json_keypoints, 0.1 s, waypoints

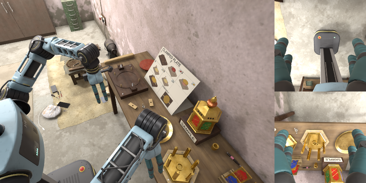R 518 -281 314, 0 0 -100, 0 100 0, 112, tips 19 -66 131, 19 66 131, -19 66 131, -19 -66 131. L 450 111 318, 0 0 -100, 0 -100 0, 112, tips 19 66 131, 19 -66 131, -19 -66 131, -19 66 131. Base. Camera 394 -454 896, 29 61 -74, 90 -44 0
{"right": {"points": [518.2, -280.9, 434.4, 518.0, -346.7, 314.3, 517.9, -215.0, 314.4], "thumb": [18.6, -65.8, 131.2], "index": [18.6, 65.7, 131.2], "middle": [-18.6, 65.7, 131.2], "ring": [-18.6, -65.7, 131.2]}, "left": {"points": [450.2, 110.9, 437.5, 449.9, 45.2, 317.5, 449.9, 176.9, 317.6], "thumb": [18.6, 66.1, 131.0], "index": [18.6, -66.1, 131.0], "middle": [-18.6, -66.1, 131.0], "ring": [-18.6, 66.1, 131.0]}, "base": [0.0, 0.0, 0.000]}

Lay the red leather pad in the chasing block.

{"right": {"points": [517.2, -282.6, 434.4, 517.1, -348.5, 314.4, 517.1, -216.8, 314.4]}, "left": {"points": [449.2, 109.2, 439.5, 449.0, 43.4, 319.5, 449.0, 175.1, 319.6]}, "base": [7.3, 7.4, 0.000]}
